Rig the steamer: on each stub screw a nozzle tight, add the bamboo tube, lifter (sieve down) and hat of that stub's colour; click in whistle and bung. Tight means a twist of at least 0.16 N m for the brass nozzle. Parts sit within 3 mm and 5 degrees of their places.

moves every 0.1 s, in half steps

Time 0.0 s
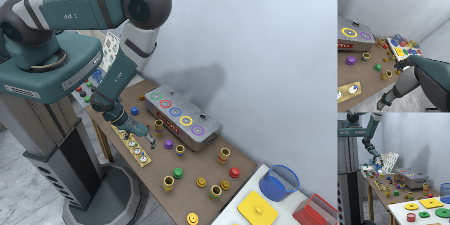C546 R480659359500600501596500473096t515488623i521606624m504606625e492529352

hold
B500500504
B499500516
B497500532
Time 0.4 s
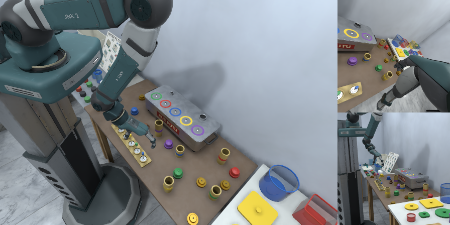C546 R480659361500600501597500475096t515488623i521606624m504606625e492529354

B496500547
B496500558
R500500502 B495500566
B495500571
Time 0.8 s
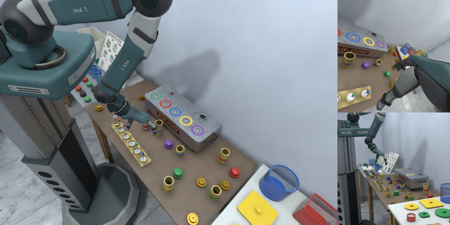C546 R479659377500600501600500494096t515488623i521606624m504606625e493529370

B495500572
B495500568
B495500561
B496500550
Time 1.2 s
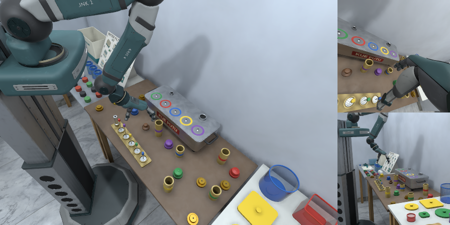C546 R476659393500600501599500513096t515488623i521606624m504606625e490529389

B497500537
B498500521
hold
R500500498
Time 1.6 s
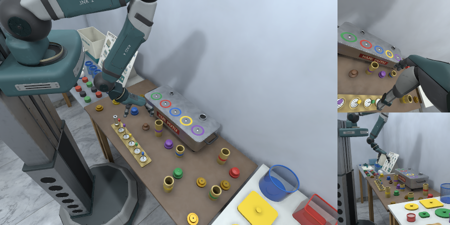C546 R474659398500600501598500519096t515488623i521606624m504606625e488529397

hold
hold
hold
hold
Ri498500500m500487500
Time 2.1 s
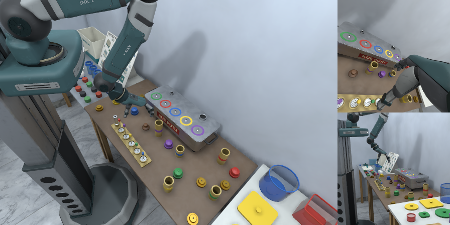C546 R474659397500600501598500519096t515488623i521606624m504606625e488529396

Ri496500500m500461491
Ri495500500m501443468
Rm502453453
Ri498500500m502476459
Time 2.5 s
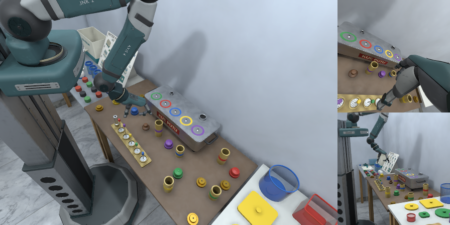C546 R474659397500600501598500518074t515488623i517605624m505550596e488529396

hold
hold
hold
R509494488500506500500t500509501i499491501
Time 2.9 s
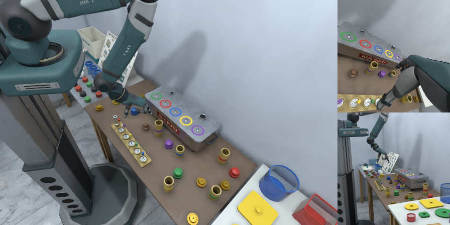C546 R474659397500600501598500518072t515488623i516605624m506543575e488529396

R521488470498512500500t500511501i499489501
R536492448498520500500t500515501i500487501
R550502429500528500500t500512500i500488500
R559510416500532500500t500505501i500494501
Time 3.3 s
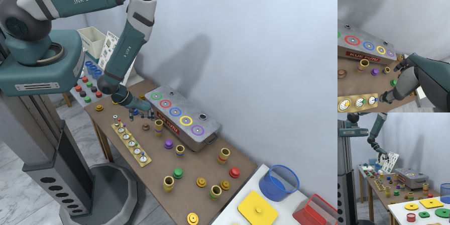C546 R481658388500600500600500504049t515503624i515590625m506543575e489524384

R560512413500532500500t500520499i501479499m500500497
R562512409500530500500t500508500i500494500m500500499
R563514405498528500500t501522498i501481498m500500498
R563516405498524500500t500493500i500509500m500500502
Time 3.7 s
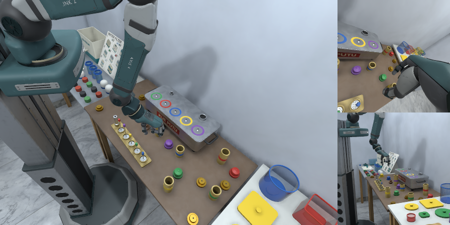C546 R495661369500600500598500482028t515517624i516576625m506543573e487522366

R563514405498522500500
R563514405500522500500i499512500
R563514405500520500500
R563514405498516500500
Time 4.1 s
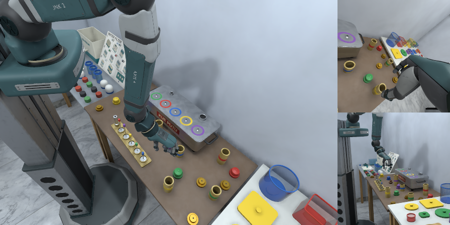C546 R507664352500600501595500468040t515509625i515584625m506543575e484523354

R563514405498516500500
R563514405500514500500
R563514405500514500500
R565514408498512500500
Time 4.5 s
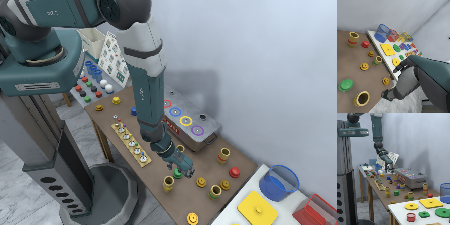C546 R523667329499600501590501456041t515508625i515585625m506543575e481528345

R563516407498510498500
R563518407498510498500
R557520414500510500500
R542524437500506500500
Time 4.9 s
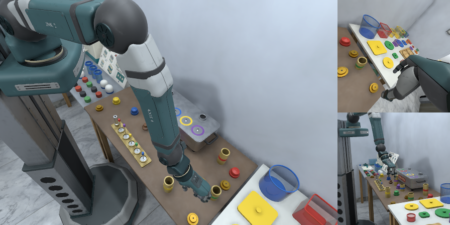C546 R535671312500600500587500450041t515508625i515585625m506543575e480537338

R524524462
R510514484498502498500
hold
R500500500
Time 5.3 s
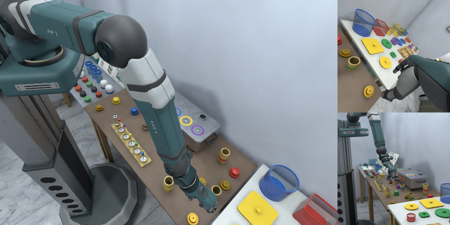C546 R540675305500600500585500448041t515508625i515585625m506543575e480543336

hold
R500502500
R500508500e500506500
R500518500e500518500
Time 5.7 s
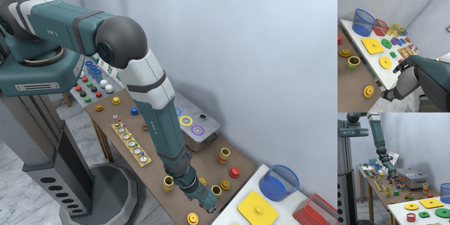C546 R540675305500600500585500448041t515508625i515585625m506543575e480543336

R500530500e500530500
R500542500e500542500
R500550500e500548500
R500548500e500548500
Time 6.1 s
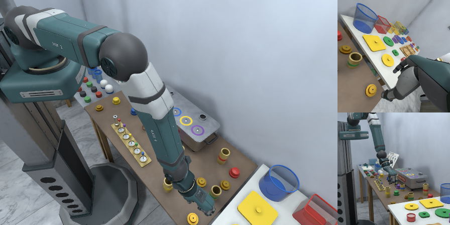C546 R540683305500600500585500448041t515508625i515585625m506543575e480552336

R500542500e500542500
R500540500e500540500
R500538500e500538500
R500536500e498534500
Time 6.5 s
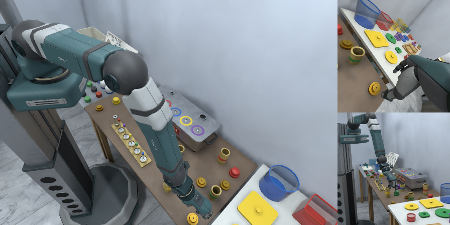C546 R540693305500600500585500448041t515508625i515585625m506543575e480561336

R500536500e500536500
R500536502e500536500
R500534500e500534500
R500534500e500534500
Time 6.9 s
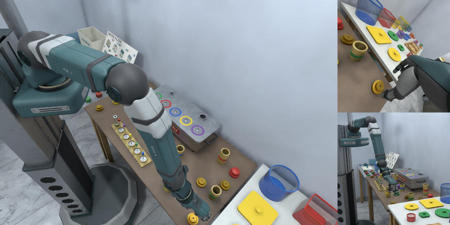C546 R540700305500600500585500448041t515508625i515585625m506543575e480569336

R500532500e500532500
R500528500e500528502
R500532500e500532500
R500534500e500534500
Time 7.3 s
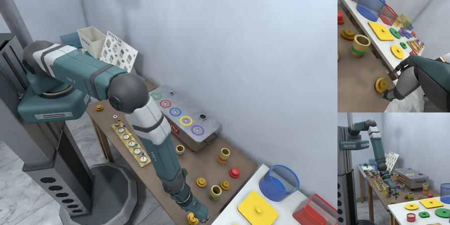C546 R540708305500600500585500448041t515508625i515585625m506543575e480576336

R500530500e500530502
R500520500e498520500
hold
hold
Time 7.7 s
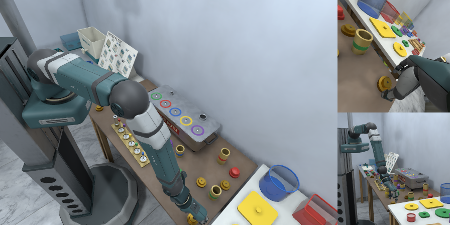C546 R540712305500600500585500448041t515508625i515585625m506543575e480580336

hold
hold
hold
R498522500t500505500i500494500
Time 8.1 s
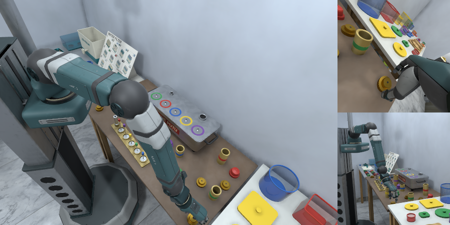C546 R540712305500600500585500448040t515509625i515585625m506543575e480580336

R498542498
R500542498t500505500
R500528498t500504500i500495500
R500514500i500495500
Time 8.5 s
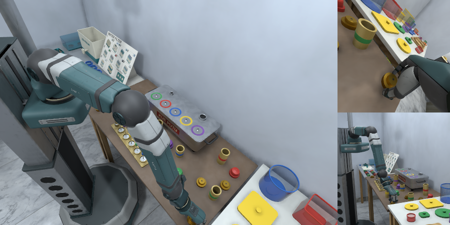C546 R539720304500600500585500448031t515514625i515577625m506543575e480588336

Rt500503500i500495500
Rt500504500i500495500
Rt500504500i500501500
Rt500502500i500497500m500500499
Rt500508499i501491499m500500497
R500498500t501514497i502484497
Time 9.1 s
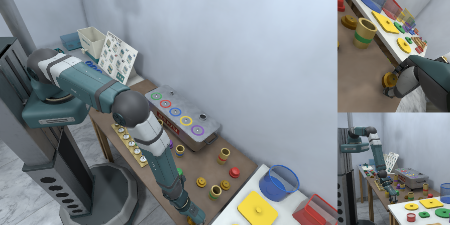C546 R540720304500600500585500448027t515517625i515575625m506543574e480588336

R500484502t501515497i502484497m500500497
R500468508500498500500t501517497i502483497m500500497
R499450535500494500500m500500497
R499442563500490500500m500500497
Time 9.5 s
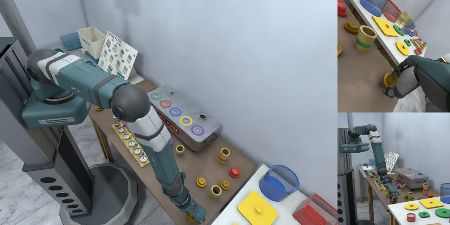C546 R539714308500600500586500450026t515518624i515574626m506543570e481582337

R498446585500486500500i502483496m500500497
R498458596500484502500
R497464600502482502500m500500497
R499466602502482500500
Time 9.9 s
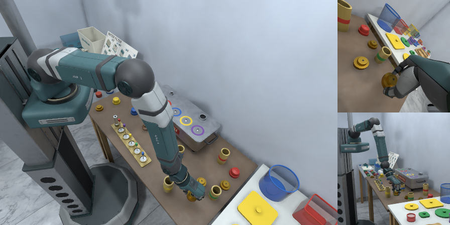C546 R539706324500600500591500458026t515517624i515573625m506543567e484569347

R500466604500480500500m500500497
R498466604500480500500
R498466604502480500500
R498468604502480500500m500501499
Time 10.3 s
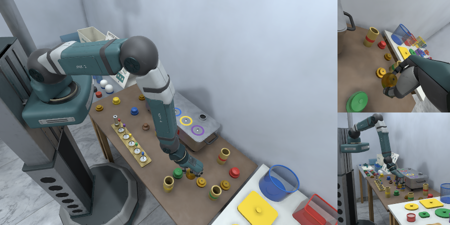C546 R538697348500600500596500474026t515517624i515573625m506544564e485560359

R498468604500480500500
R498466604500478500500
R498466604500478500500
R498466606502478500500
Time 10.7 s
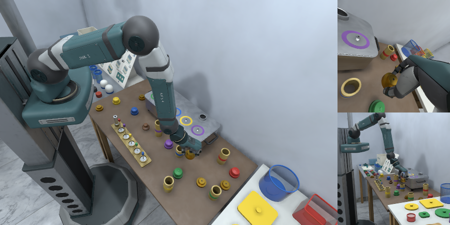C546 R538690370501600499599499490027t515517624i515573625m506544563e485553372

R498466606502478502500
R498466604502478502500
R498466604500478500500
R496466604500478500500
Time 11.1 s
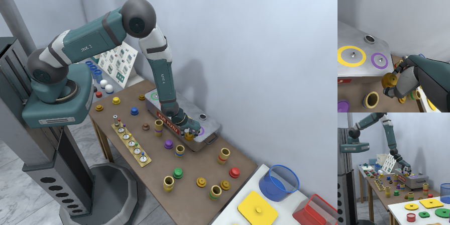C546 R537683391500600500600500506027t515517624i515573625m506544563e482547384

R496468605502478500500
R498472606502480500500
R497490602500480500500
R497510589500482500500
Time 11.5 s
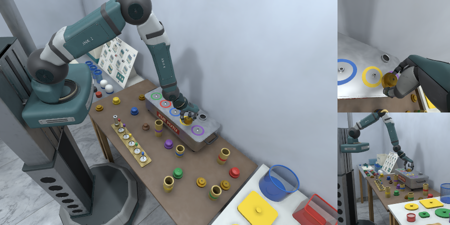C546 R537678413500600500598500522027t515517624i515573625m506544563e479544396

R497526561500488500500
R498530530
R500520510
hold
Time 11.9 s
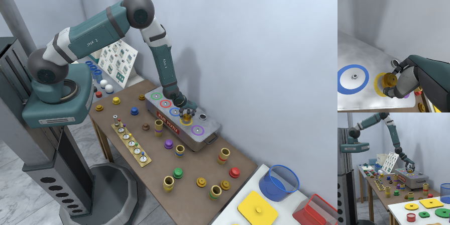C546 R537684421499600500596501527027t515517624i515573625m506544563e480549401

R500498502500500498500
hold
R498498500500500500500
hold
R500504500t503517497m500501500
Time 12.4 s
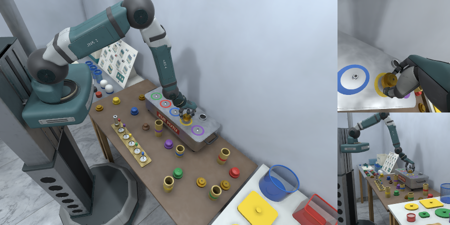C546 R536684421500600500596500527027t515517624i515573625m506544563e480549401

R500510500
R500512498
R500512498
R500512500
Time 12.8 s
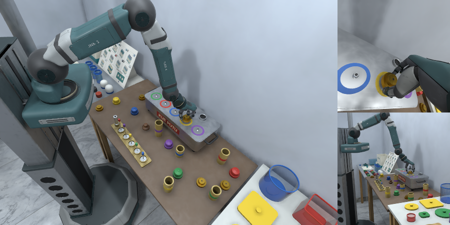C546 R537686421500600500596500527027t517517624i515573625m506545563e481551401

R500512500
hold
hold
R496502499t500513498i501488498
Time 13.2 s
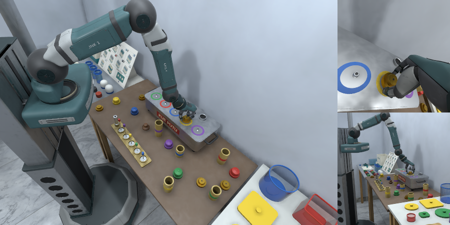C546 R537688421500600500596500527027t516517624i515573625m506545563e482552401

R493502496t500504500i500496500
R487504495t500499500i500501500
R483506492t500496500i500502500
R482508478500504502500t500493500i500502500
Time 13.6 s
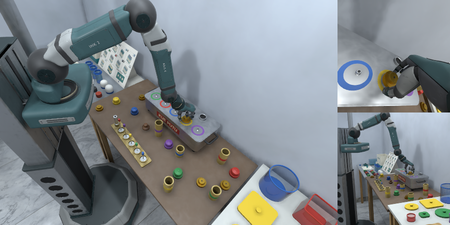C546 R535688420501600500596499527031t516517624i514580626m506545563e482552401

R481508465500506502500t500491500i501506500m500499505
R471506463500506502500t499494500i501504499m500498507
R462502469m500498507
R455502482i501497500m500500506
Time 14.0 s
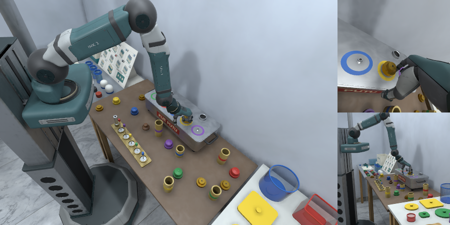C546 R530689414500600500597500523044t516509625i514592624m506543569e482551398

R452500496500498500500i502493501m500500504
R456500515500494500500i504490501m500500503
R464500533500490500500i505489501
R482502547498488502500i505495501m500500501
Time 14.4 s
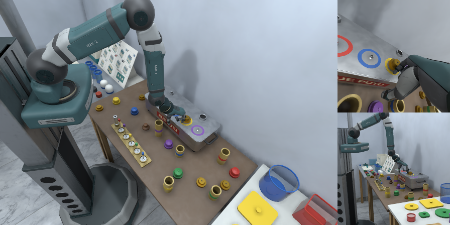C546 R521689415500600500596500526038t515508624i515580625m506543574e481549400

R502502547498488502500
R518502539i502504501
R529502529500496500500i501507501
R539502517500500500500i500511501
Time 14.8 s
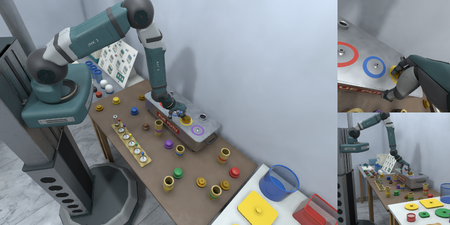C546 R524689423500600500595500531036t515508625i519575626m506543574e480550404

R544502503i498514500
R541500482500506500500i497515499
R532500466500510500500i495511499
R515500458500510500500i495503499
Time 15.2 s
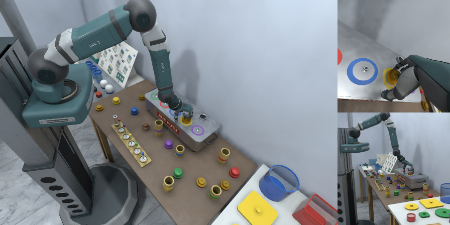C546 R532689420500600500596500528045t515508625i517593625m506543574e482552402

R499500457500510500500i497498500
R484500462500508500500i497494500
R472500469i498492500
R463498484i499489501
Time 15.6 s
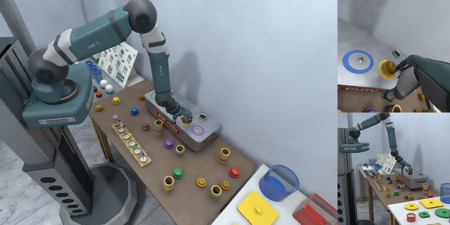C546 R528689413500600500597500523045t515508624i512593624m506543574e482551398

R457498499500498500500i501488501
R460500516500494500500i503488501
R469500532500490500500i503490501
R484502544500488502500i503497500
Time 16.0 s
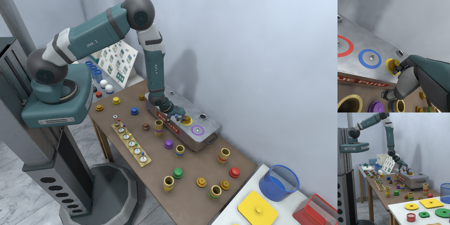C546 R522689415500600500597500526038t515508624i513580625m506543574e481549400

R501502543500490502500
R517500536500492500500i502504500
R529500529i501507501
R539500517i500510501
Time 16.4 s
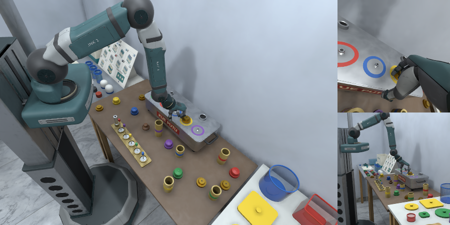C546 R523689422500600500595500531034t515508625i517572625m506543574e480550404

R544500503500502500500i499515501
R545502483500506500500i499518501
R538502465500510500500i497519500
R518502453502510500500i496508499
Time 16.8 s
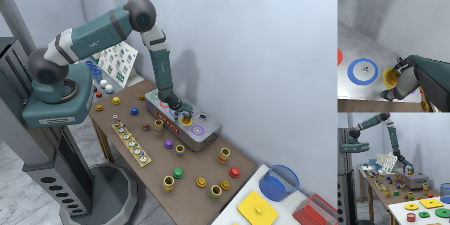C546 R532689420500600500596500528045t515508625i518593625m506543574e482552402

R499500455500510500500i496501499
R481498463500508500500i496496500
R474500470i497493500
R481500484i498490501
